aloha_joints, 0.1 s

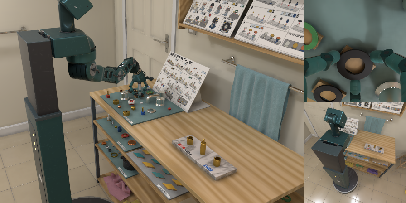R joints -41 60 36 -24 -62 -142, 586 386 29, 0 0 -100, -99 -13 0, 54, tips 0 -36 152, 30 18 152, -30 18 152. Torso joints 558. Base. Camera -370 -1346 899, 47 77 -42, 86 -52 1
[-0.713, 1.042, 0.621, -0.414, -1.089, -2.473, 0.37, 0.000, -0.036, 0.152, 0.030, 0.018, 0.152, -0.030, 0.018, 0.152, 0.558, 0.000, 0.000, 0.000]

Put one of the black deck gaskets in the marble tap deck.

[-0.711, 1.040, 0.716, -0.386, -1.168, -2.532, 0.26, 0.000, -0.033, 0.151, 0.029, 0.017, 0.152, -0.029, 0.016, 0.151, 0.558, 0.000, 0.000, 0.000]
